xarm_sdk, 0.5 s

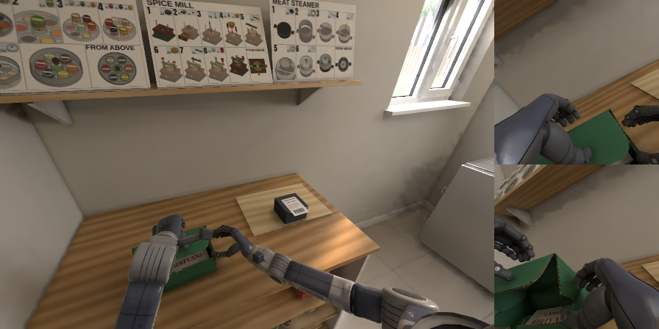R 586 -77 102, 32 88 -35, 89 -15 44, 47, tips 19 17 124, 21 79 125, 4 79 125, -13 80 122, -28 82 109. L 574 17 194, 38 -17 -91, -92 -8 -37, 50, tips 15 -14 125, 21 -80 125, 4 -79 126, -12 -80 122, -27 -82 109. Base. Camera 118 -32 673, 83 -29 -48, -33 -94 0
right.set_servo_cartesian([586.4, -77.0, 101.6, 128.6, -56.1, 126.4])
right.set_gripper_position(416)
right.move_thumb(19.3, 17.2, 124.2)
right.move_index(20.9, 79.1, 125.3)
right.move_middle(4.2, 79.4, 125.4)
right.move_ring(-13.0, 79.7, 121.7)
right.move_little(-27.6, 81.5, 109.3)
left.set_servo_cartesian([574.4, 17.2, 194.4, -157.7, -10.9, -89.5])
left.set_gripper_position(443)
left.move_thumb(15.2, -14.5, 124.8)
left.move_index(21.0, -79.7, 125.2)
left.move_middle(4.1, -79.3, 125.5)
left.move_ring(-12.4, -80.3, 121.6)
left.move_little(-27.2, -82.1, 109.1)
base.move(0.0, 0.0, 0.0)

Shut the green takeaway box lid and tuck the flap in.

right.set_servo_cartesian([586.9, -76.4, 97.9, 128.8, -55.6, 126.2])
right.set_gripper_position(492)
right.move_thumb(6.6, 8.7, 123.5)
right.move_index(20.5, 78.7, 125.3)
right.move_middle(4.3, 79.5, 125.4)
right.move_little(-27.7, 81.6, 109.3)
left.set_servo_cartesian([576.1, 18.1, 193.7, -157.7, -10.9, -89.5])
left.set_gripper_position(450)
left.move_thumb(15.2, -13.5, 123.8)
left.move_index(21.0, -79.5, 125.2)
left.move_ring(-12.5, -79.4, 121.6)
left.move_little(-27.1, -82.0, 109.1)
